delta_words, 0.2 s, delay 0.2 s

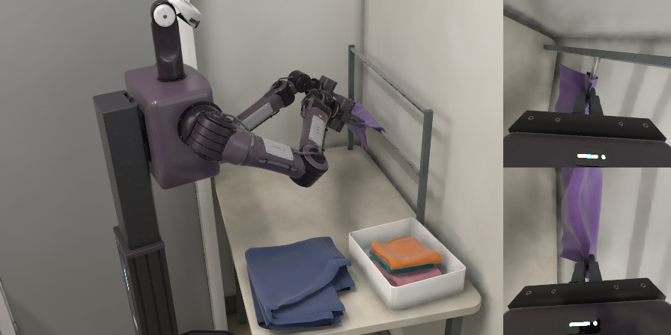R 310 831 1822, 76 56 34, 51 -83 23, 6. L 276 832 2021, 76 55 34, 50 -83 23, 6. Base. Camera 1081, -3 47 88, 100 7 0

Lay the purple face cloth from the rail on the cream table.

R left 20 up 1 near 6 open 1 L left 20 up 1 near 7 open 1 B500500500
